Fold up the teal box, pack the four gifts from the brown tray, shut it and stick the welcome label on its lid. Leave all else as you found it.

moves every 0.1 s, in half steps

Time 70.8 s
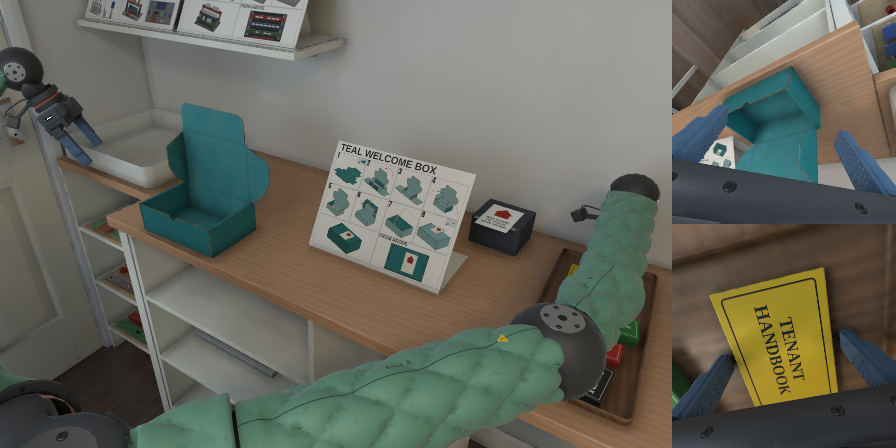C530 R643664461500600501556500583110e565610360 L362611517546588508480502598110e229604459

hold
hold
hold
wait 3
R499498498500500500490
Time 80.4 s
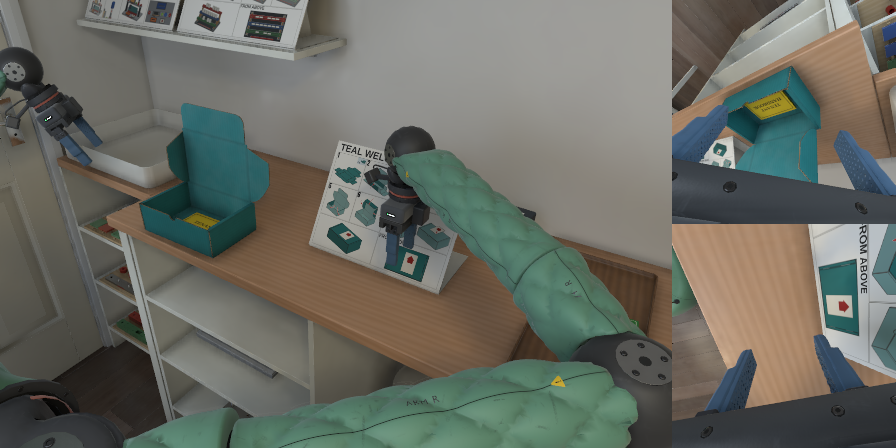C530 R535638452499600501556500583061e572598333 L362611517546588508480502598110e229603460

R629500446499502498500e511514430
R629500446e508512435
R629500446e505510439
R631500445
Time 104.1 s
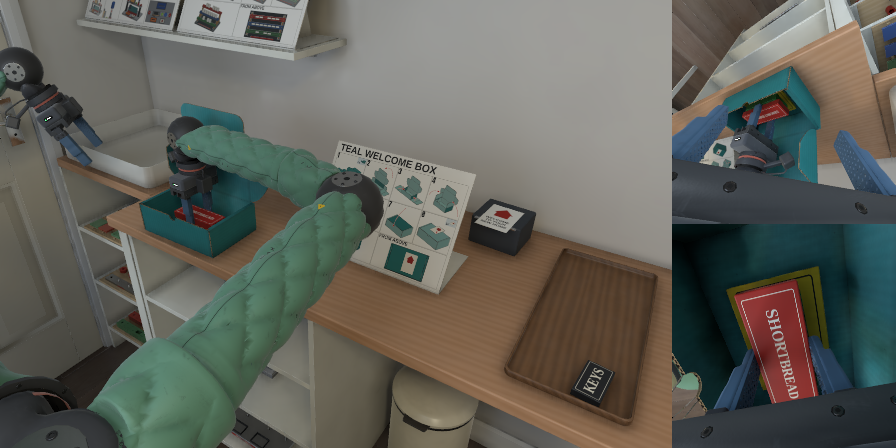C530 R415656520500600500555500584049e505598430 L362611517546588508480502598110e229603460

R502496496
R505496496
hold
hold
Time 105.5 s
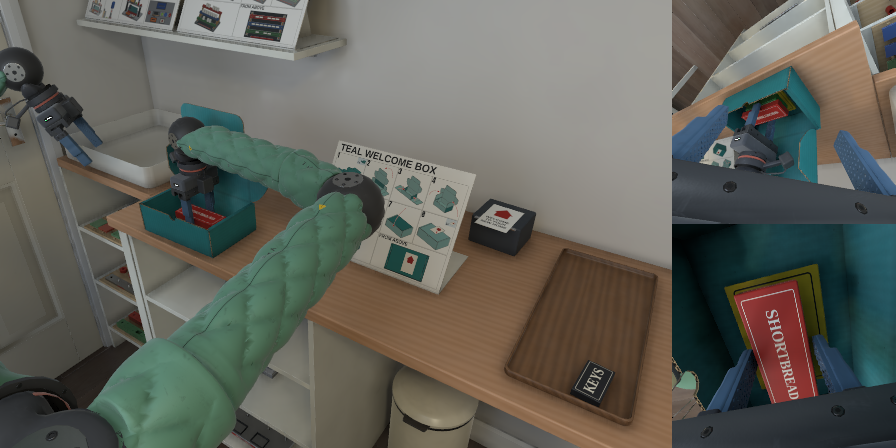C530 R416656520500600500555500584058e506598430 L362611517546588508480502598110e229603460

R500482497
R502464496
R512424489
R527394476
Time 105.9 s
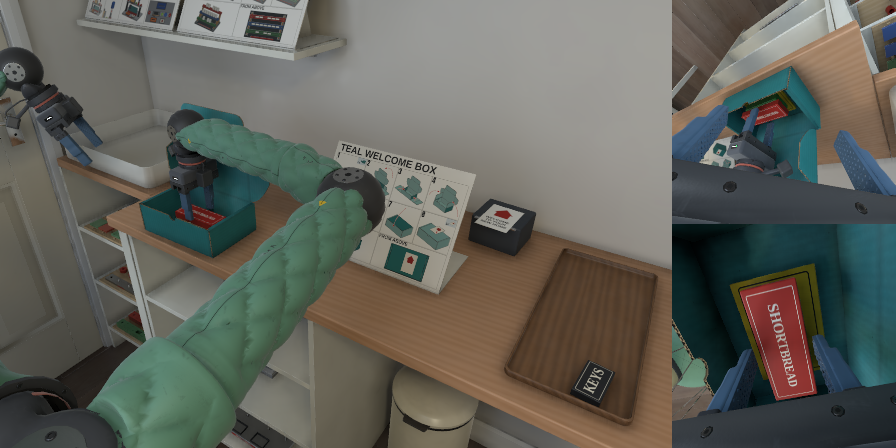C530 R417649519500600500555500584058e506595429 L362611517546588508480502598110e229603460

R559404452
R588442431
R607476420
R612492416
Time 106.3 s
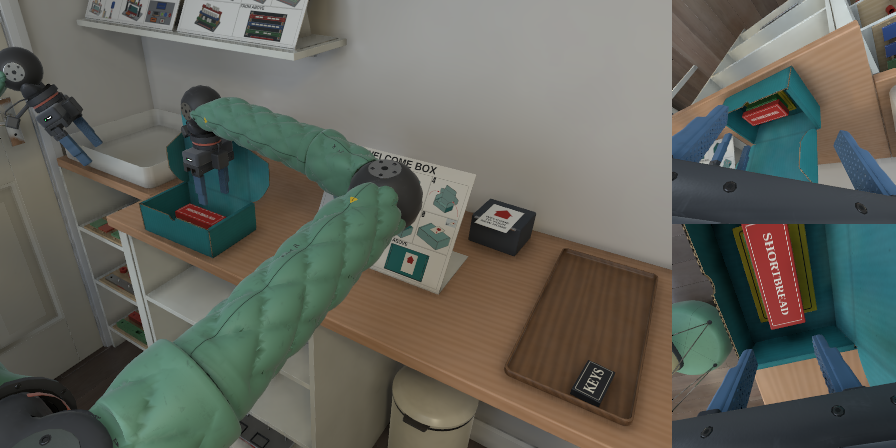C530 R432635507500600501555499584058e522588417 L362611517546588508480502598110e229603460

R613502414e595506419
R609502416
R613500414
R614502415
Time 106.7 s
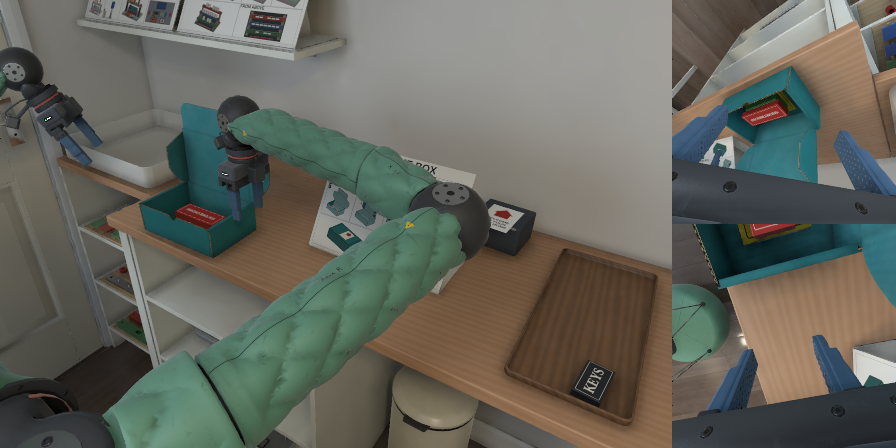C530 R454636490500600501555499584058e542589397 L361611517546588508479502598110e229603460

R619502422
R620502428499504498500e569514404
R624502430499518498500e563510400
R623500431500534500513e558510396
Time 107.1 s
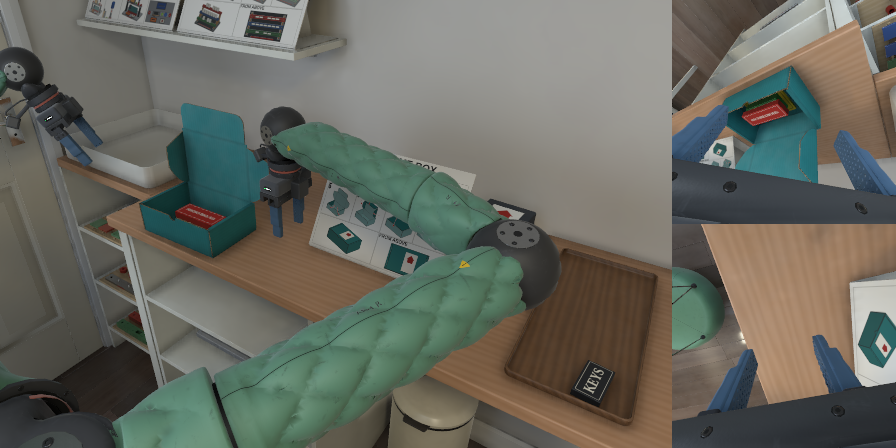C530 R478636474500600501559499581058e557591375 L362611517546588508480502598110e229603460

R624500430498542501500e553514395
R623500431498544501500e545512396
R624500433499544498500
R624500435499544498500
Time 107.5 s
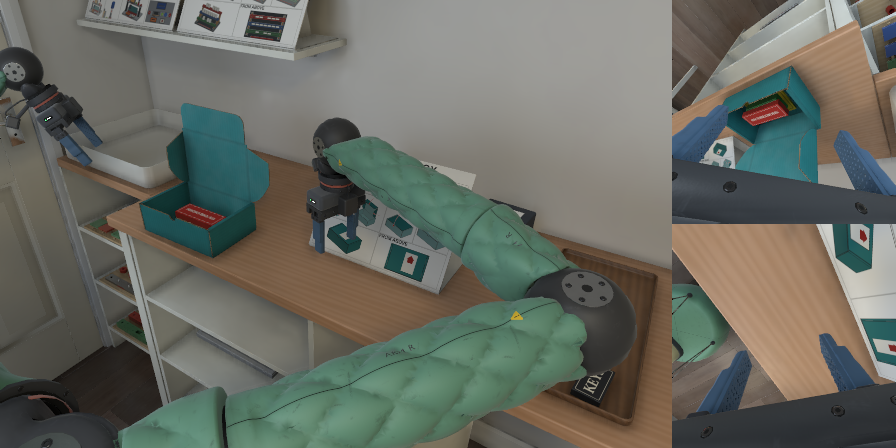C530 R503637460500600501580500560071e567593351 L362611517546588508480502598110e229603460

R622500434500544500500
R624500433500544500500e525514395
R626500431500542500500e519512400
R622498434499542498500e513512409
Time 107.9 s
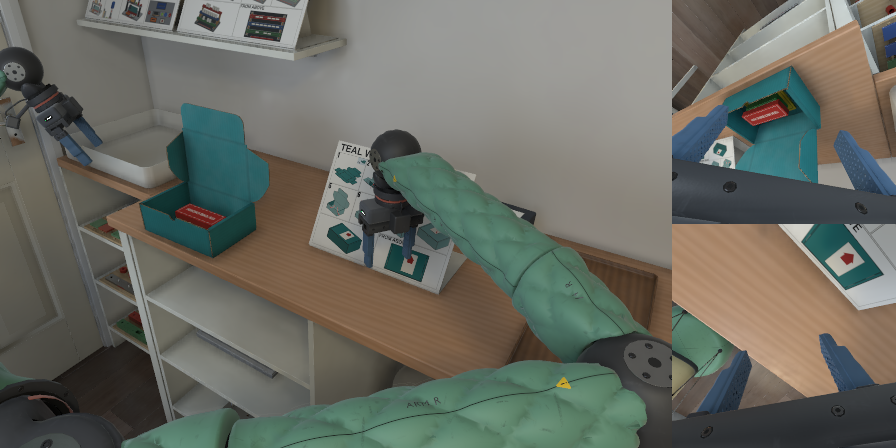C530 R529637446500600501595500532071e572596327 L362611517546588508480502598110e229603460

R622500434499544498500e509516414
R622498434500544500500e506516416
R626500431500544500500e503514419
R626502431500544500500
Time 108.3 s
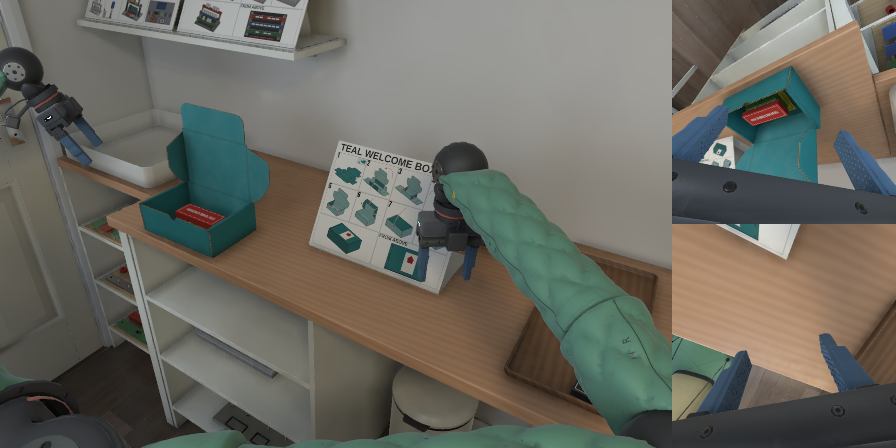C530 R553638432500600501600500502071e573599308 L362611517546588508480502598110e229604460

R626500431499544498500
R624500433499542498500
R621500435499542498500
R621500435500542500500e495508452
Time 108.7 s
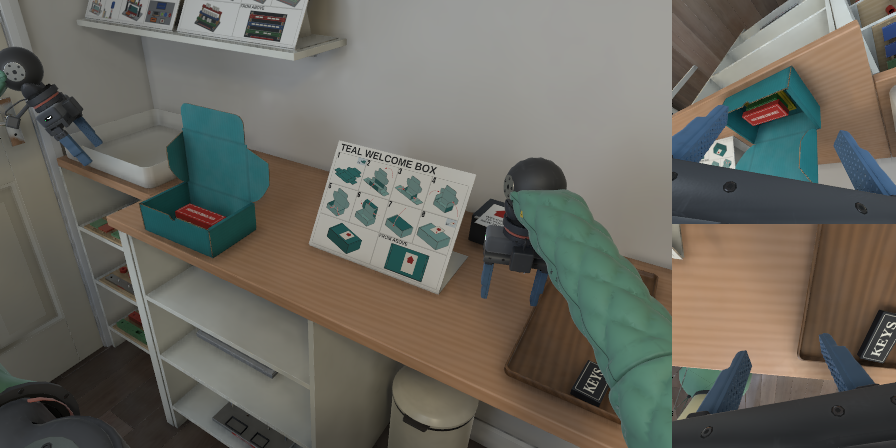C530 R579638418500600500596500471071e572602293 L362611517546588508480502598110e229604460

R621498435500544500500e494502457
R624498433500544497500
R621500435500542497500
R615500437499540498500
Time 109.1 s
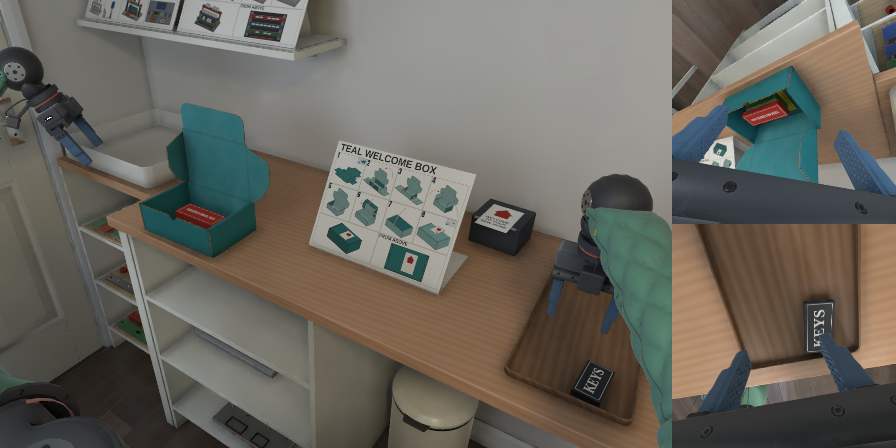C530 R603639405500600500583500444071e570604284 L362611517546588508479502598110e229604460

R574498459500528500500
R528496484
hold
hold
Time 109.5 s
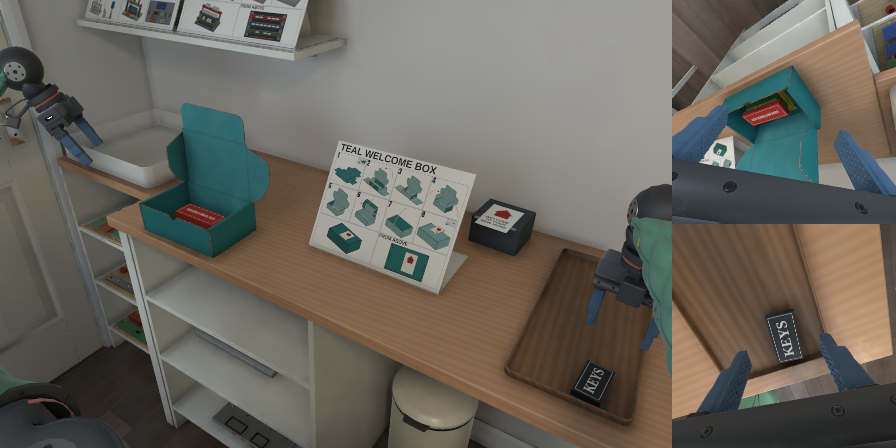C530 R613639399500600500575500434071e570605282 L362611516546589508479502598110e229604460

hold
hold
R497498500
R494496502
R494496502
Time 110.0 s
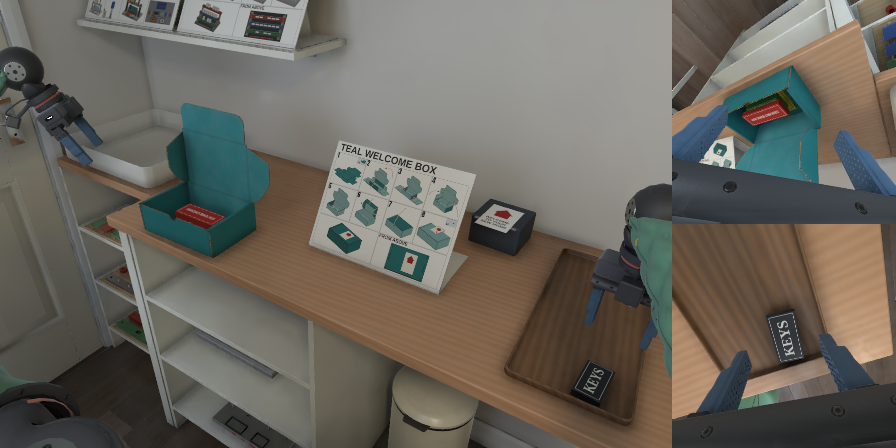C530 R613639399500600500575500434071e570605282 L362611516546589508480502598110e229604460

hold
hold
R483532483
R471568469
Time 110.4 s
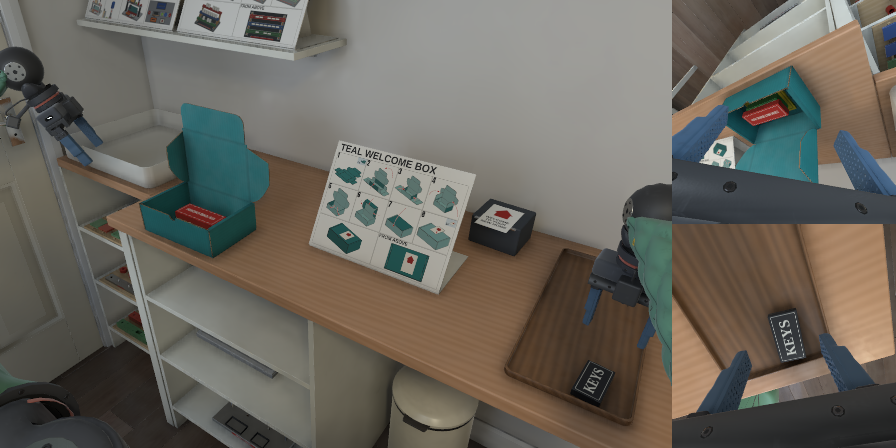C530 R611641399500600500575500434071e570605281 L362611517546588508480502598110e229604460

R470592465
R478588476500498500500e495514479
R487564489
R495534496
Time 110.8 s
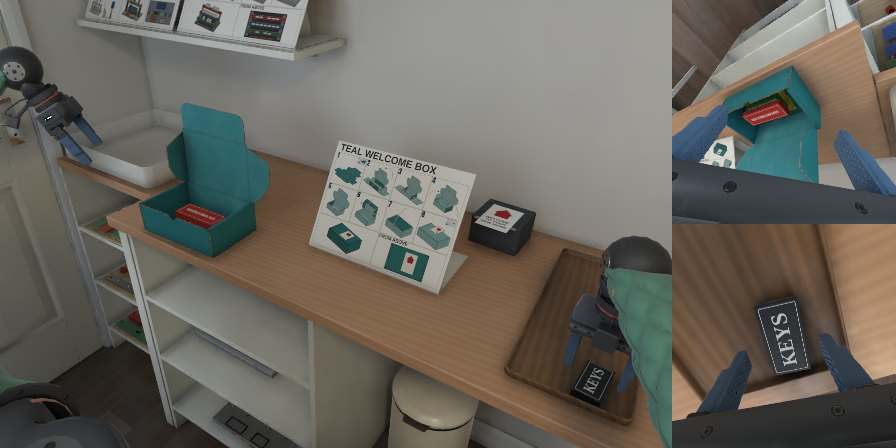C530 R607658394500600500576500434071e568609274 L362611516546588508479502598110e229604460

R497518500
R499514498
R499514498
R499510498
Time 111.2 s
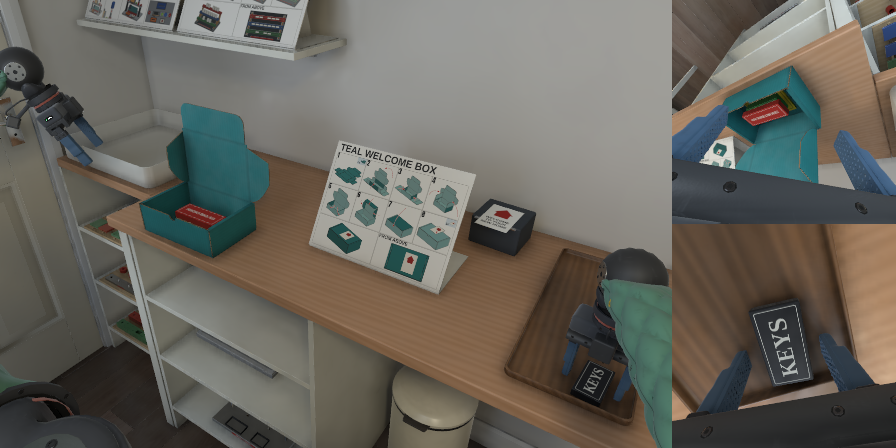C530 R607663394500600500576500434071e568610273 L362611517546588508480502598110e229604460

hold
hold
R497496500500500500466
hold
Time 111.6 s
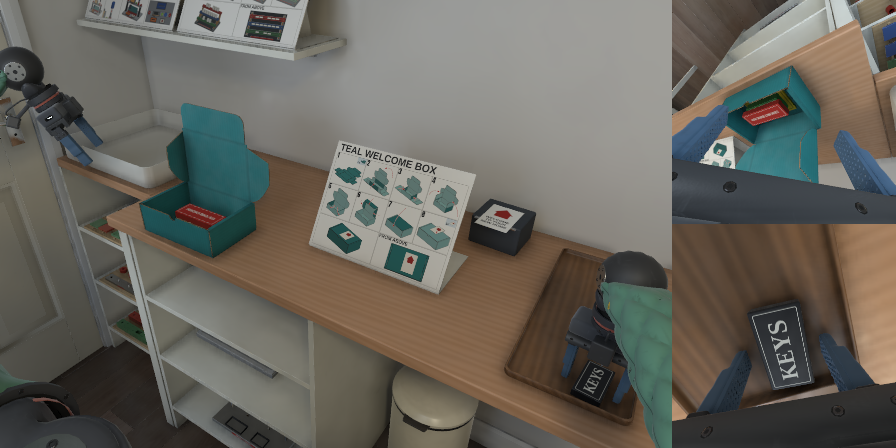C530 R607664394500600500576500434071e568610273 L362611517546588508480502598110e229604460

hold
hold
hold
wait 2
R499496498502500499490
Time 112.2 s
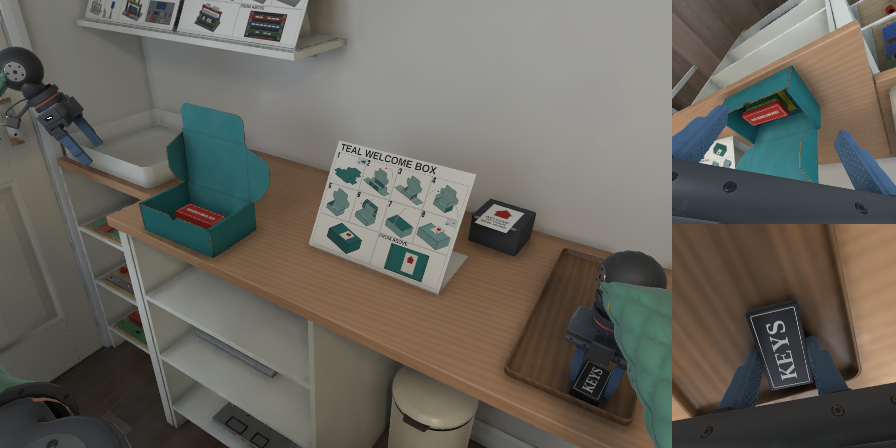C530 R607663394500600500576500434044e568610274 L362611517546588508480502598110e229604460

R499494498
R499474498
R499448498
R497418500
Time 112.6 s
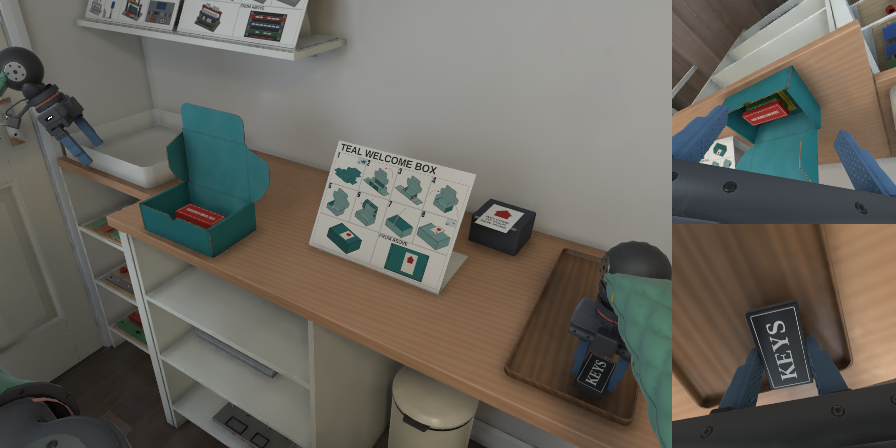C530 R607657394501600501576500434044e568609273 L362611517546589508480502598110e229604460

R497406500
R497430500
hold
hold
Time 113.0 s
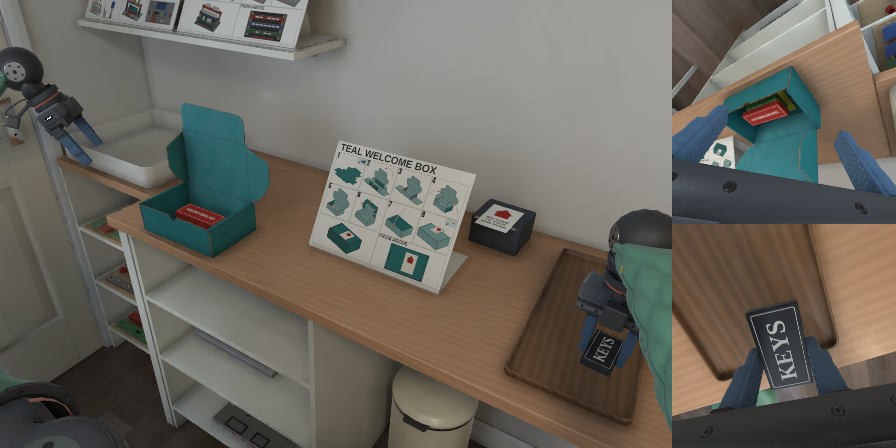C530 R607646394500600501576500435044e568607274 L362611517546588508480502598110e229604460

hold
hold
hold
R498496497
hold
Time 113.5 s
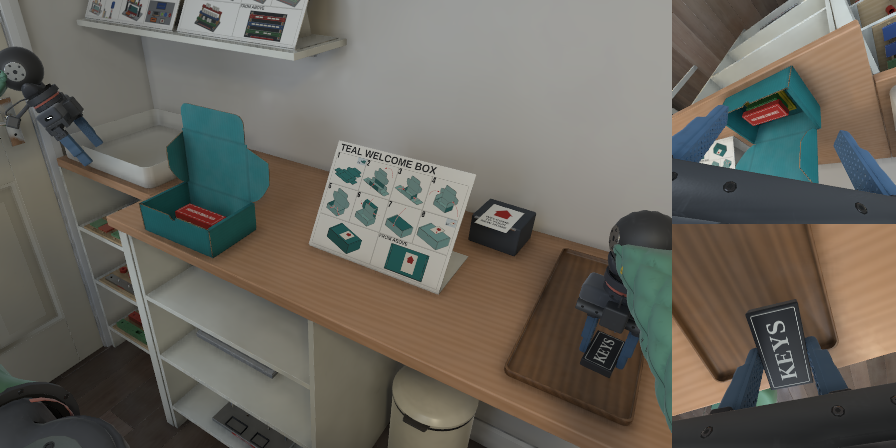C530 R607647394500600500576500434044e568607274 L362611517546588508480502598110e229604460

R500496497
hold
hold
R464466519500482500500
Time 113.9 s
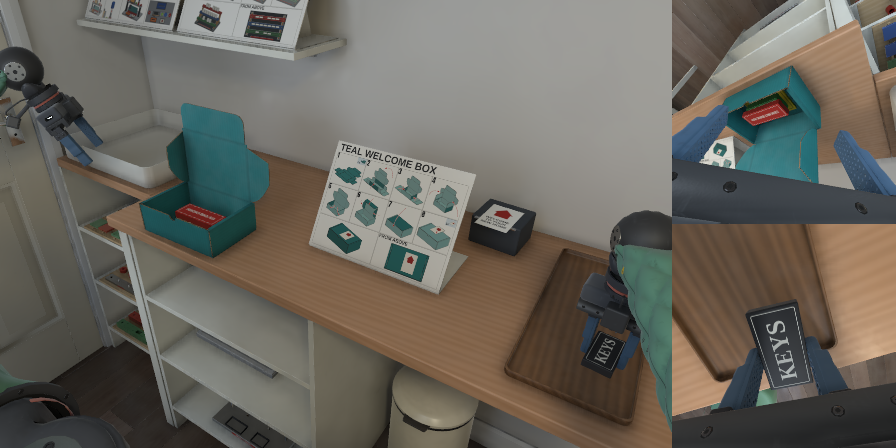C530 R607646394500600500576500435044e568608274 L362611517546589508480502598110e229604460

R429442539500462500500e509480540
R397448559499452498500e511476549
R386476565500454500500e512484558
R377492569500454500500e512490565
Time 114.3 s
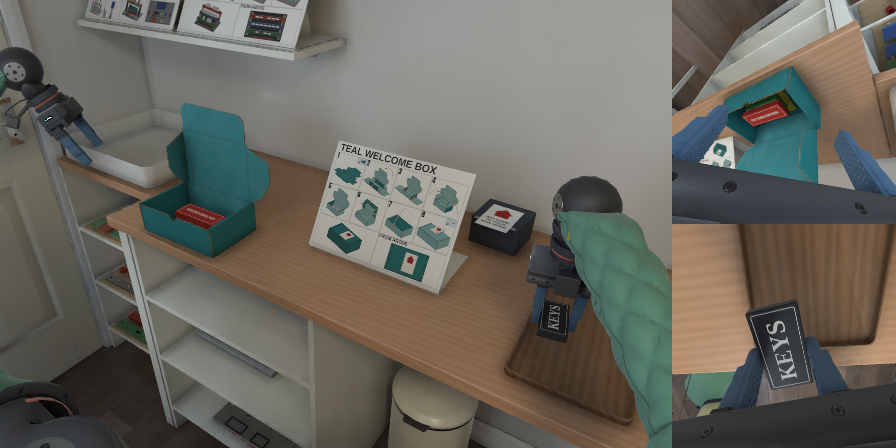C530 R587638406501600500593499463044e570604281 L362611517546588508479502598110e229603460

R382494568501454502500e512486571
R377496569500452500500e511482576
R380494567498454501500
R380494567501454502500
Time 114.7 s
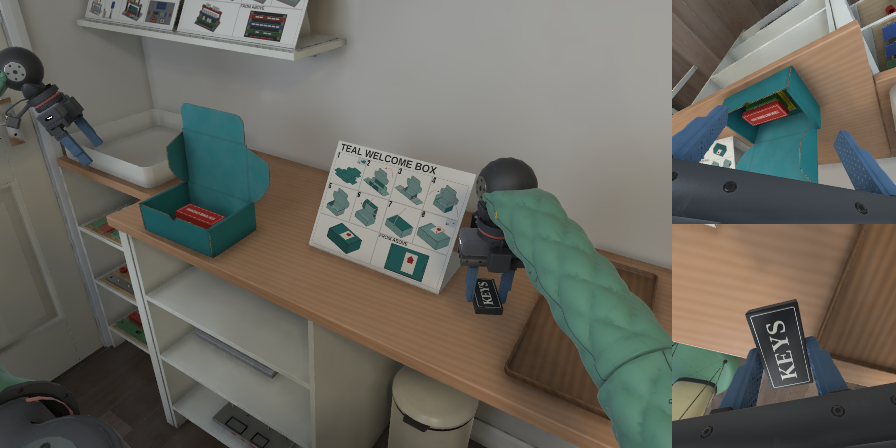C530 R562638421501600500600499495044e572601295 L362611517546589508480502598110e229603460

R380494567501454502500
R379496568501452502500e503486599
R378496571500452500500e499480607
R380496570500452500500e495484610
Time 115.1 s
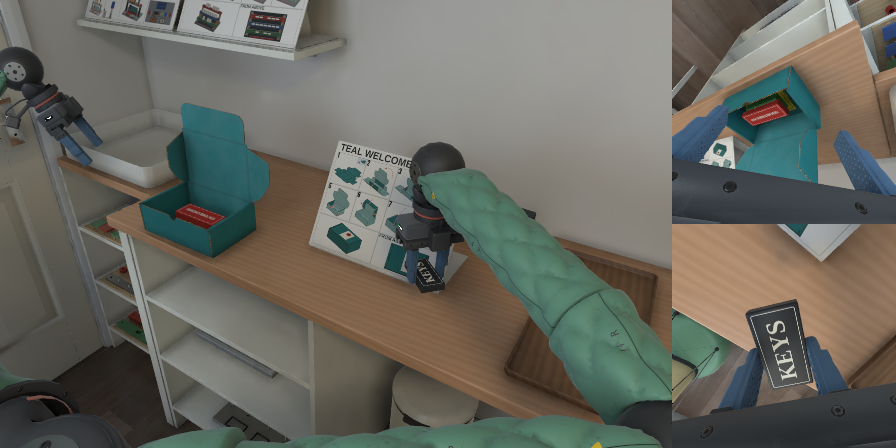C530 R538638436501600500596499529044e573598313 L362611517546588508480502598110e229603460

R379494568501452502500e488486617
R380494567501454502500e484486618
R382494566501454502500e480490618
R380494567501454502500e473490623
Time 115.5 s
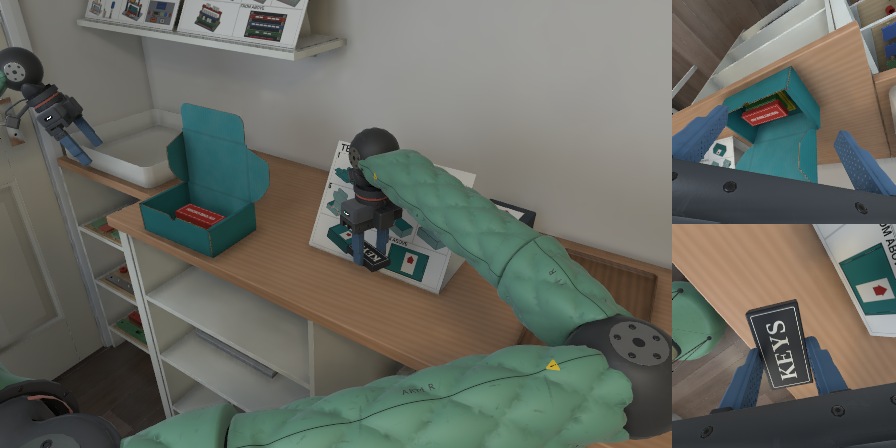C530 R514637451500600500581500559044e571595336 L362611517546588508480502598110e229603460

R383496567500454500500
R380496567500452500500
R385496566501456502500
R382494566501468502500e448492622
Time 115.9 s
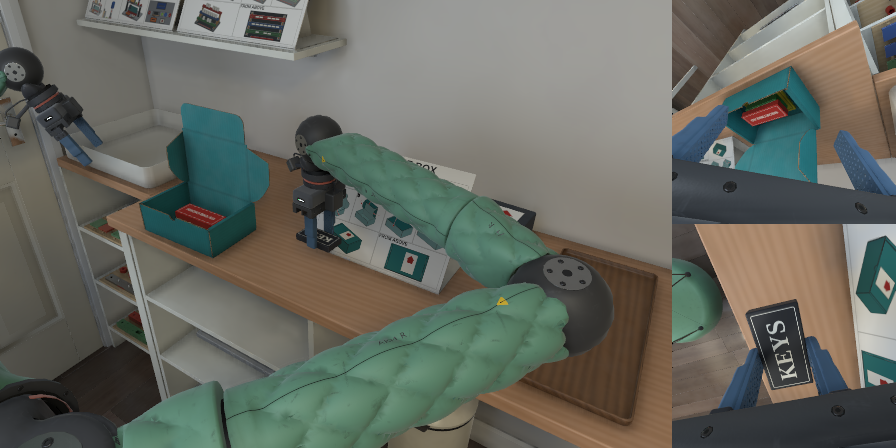C530 R490637466500600500558500581044e564593360 L362611517546588508480502598110e229603460

R384496564501484502500e441488619
R383494567e432488621
R382496568e425494621
R387496569502500499500e422496613
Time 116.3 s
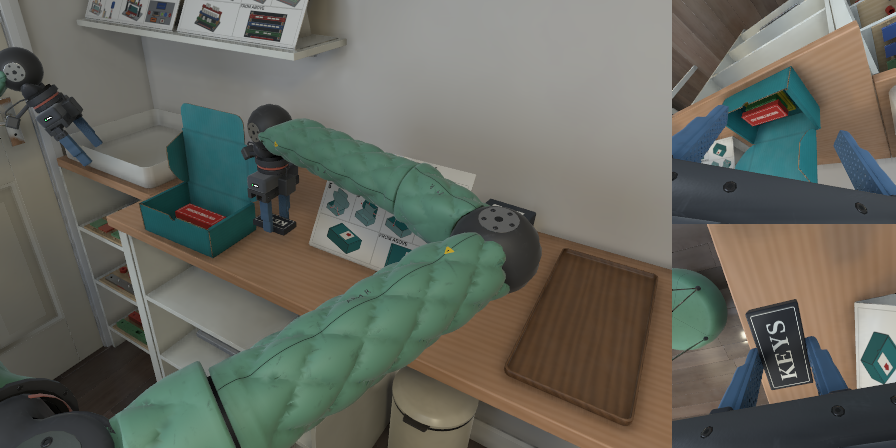C530 R466637481500600500555500584044e551589384 L361611517546588508479502598110e229603460

R390496573e415498611
R392498576e410500607
R393498577e405498601
R391498579
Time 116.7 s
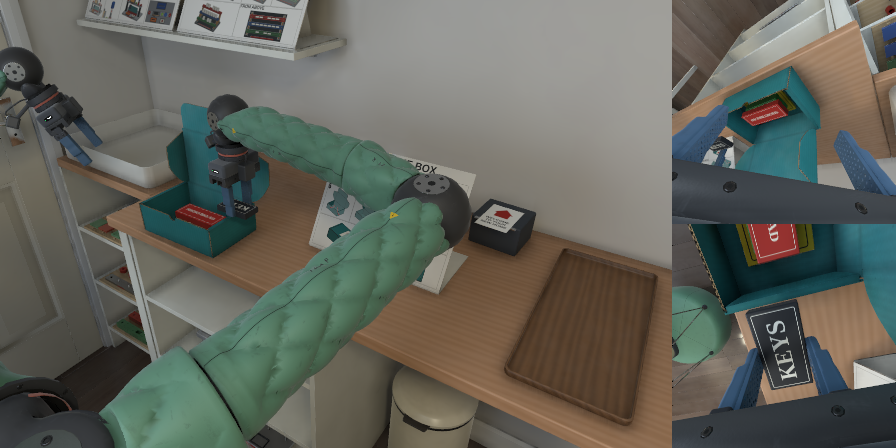C530 R443637498500600500555500584044e534588406 L362611517546588508480502598110e229603460

R391498579
R391498579
R395506576
R415540564
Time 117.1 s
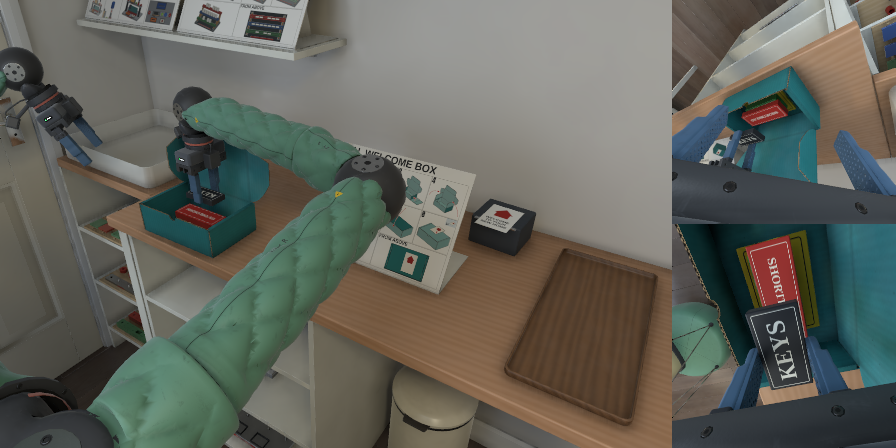C530 R421638515500600500555500584044e513588423 L361611517546588508480502598110e229603460

R438574547
R470574524
R492548506
R503518498
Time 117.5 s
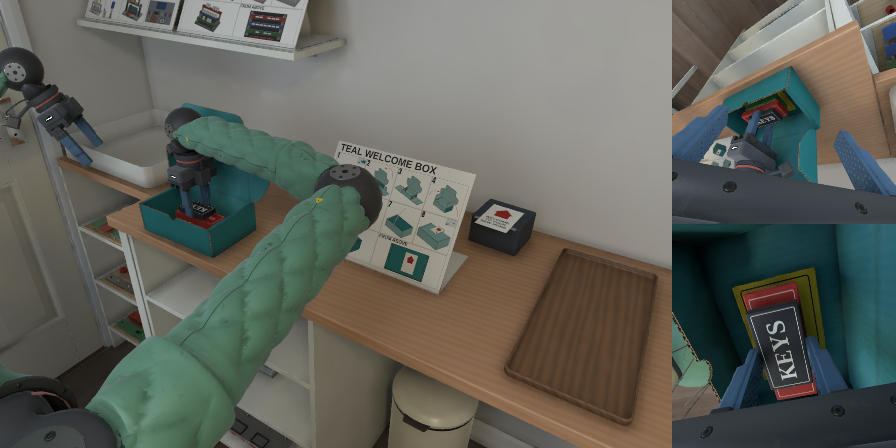C530 R415651520500600500555500584044e505595430 L362611517546588508480502598110e230603460

hold
hold
hold
hold
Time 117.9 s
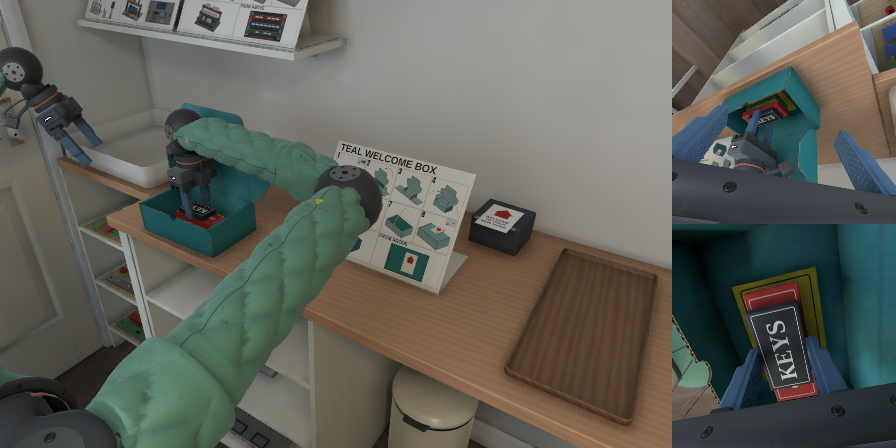C530 R415652520500600500555500584044e505595430 L361611517546588508479502598110e229603460

hold
R502498499500500500510
R500498497500500500509
R500498497
hold
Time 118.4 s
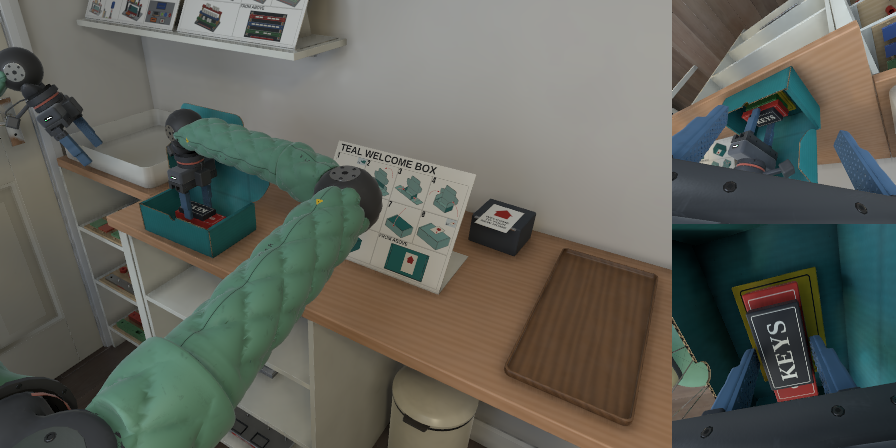C530 R415652520500600500555500584053e505595430 L362611517546588508480502598110e229603460

R504470495506500508500
R507424493514502519500
R528404477520504528460
R555422453521504529460
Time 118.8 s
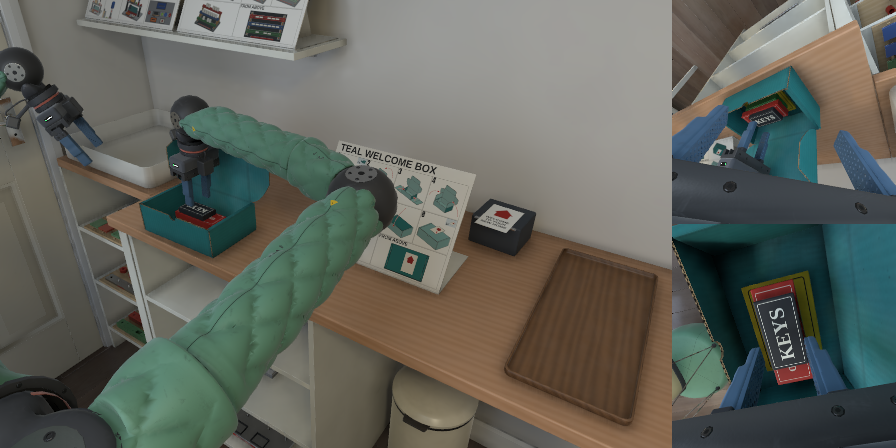C530 R417640519490599508556499583032e513594424 L362611517546588508480502598110e230603460

R581452434522504531480 L517512503494484509460
R594476425521504532500e631552398 L545542517485458523460
R597492422521504532500e625560387 L567566528479436535460
R596496425521504532500e614564381 L572574532477430539460
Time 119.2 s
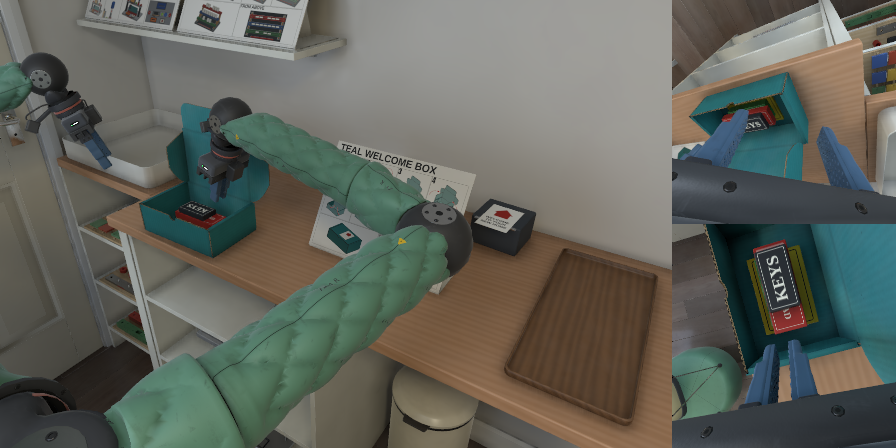C530 R434634504470592524559498581012e540601402 L369619520531595510455506589070e239598470

R600492437521504532500 L566578529476428542470
R607482460521504532500 L559578527478428541500
R607478494521504532500 L548582522483444532500
R604476528522504531500 L534594520492470516500
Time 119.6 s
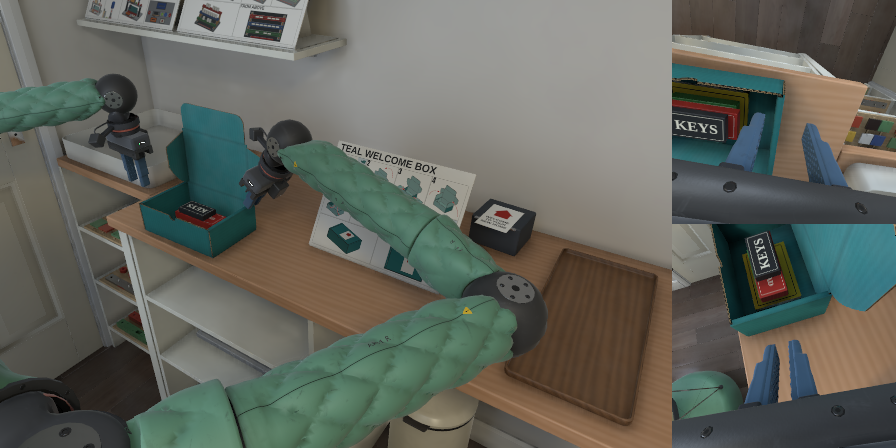C530 R455631496452578539561498579012e558614377 L382636526501600502418499558040e261593487

R586484564521504532500 L521590519e536518526
R557492592522504531500 L515574521
R518502603519504526500 L512548516500500500460
R473508599512504516500 L506522508
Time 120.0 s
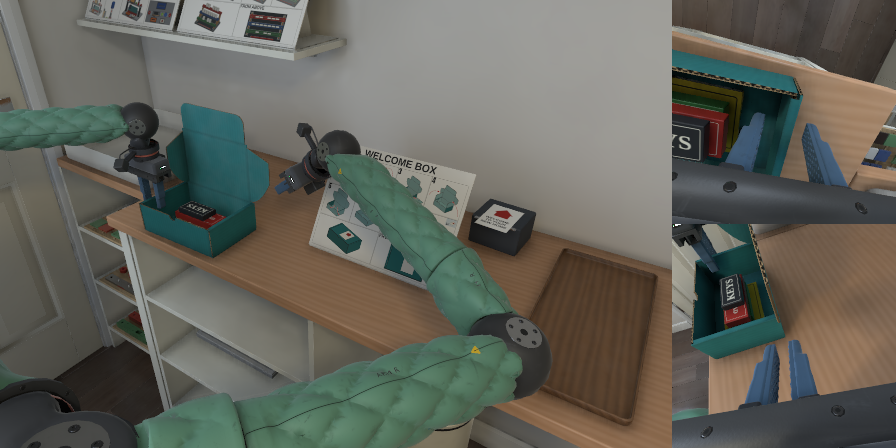C530 R469630512439561551564500577012e558627375 L386652530499600501416498554040e266597490

R454508573506502508500e456520569
R470500534
R492496506 L501496494
L504500495
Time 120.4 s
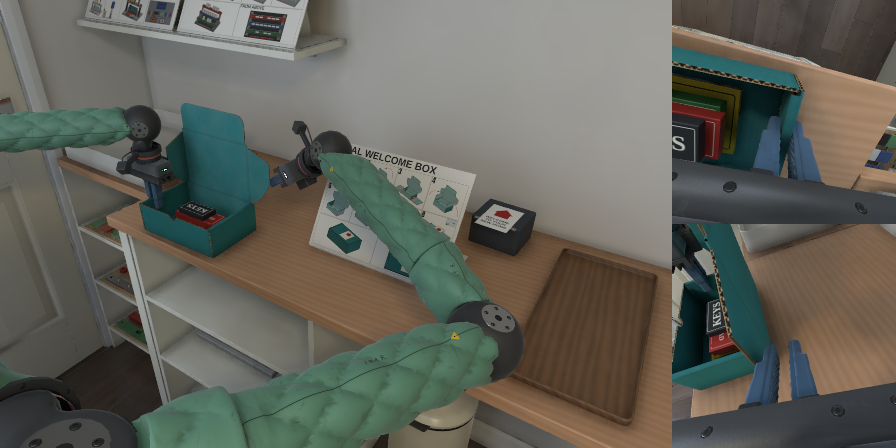C530 R463631522437557553564500576012e553629383 L386653530499600500416499554009e266597490

L503504498
L502502499
hold
hold
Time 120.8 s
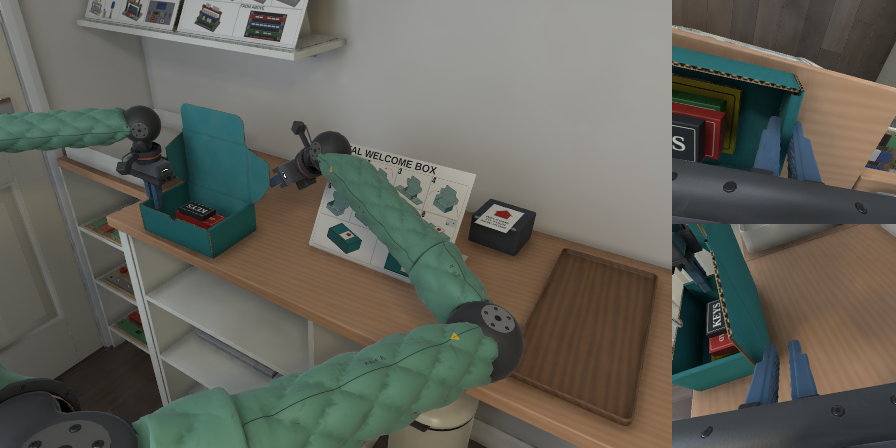C530 R463631522437557553564500576012e553629383 L386653530499600500416499554009e266597490

hold
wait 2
R502496496
hold
R502496496
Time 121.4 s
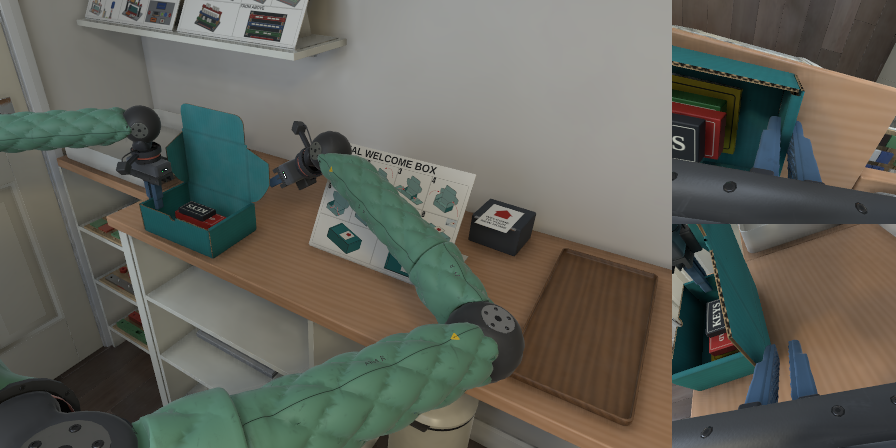C530 R463631522437557553564500576012e553629383 L386653530499600500416499554009e266597490

hold
hold
R487496475500494500500
R473496453500488500519
R469496453500484500500
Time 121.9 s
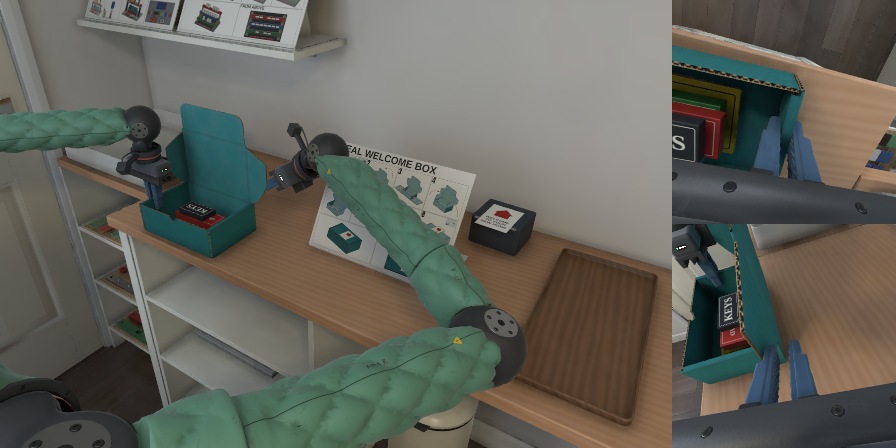C530 R460631517435557550561500580022e554630382 L386653530499600501416499555009e266597490

R469496471500484500531
R464496491500488500500
R457498502500494500505
R454498511
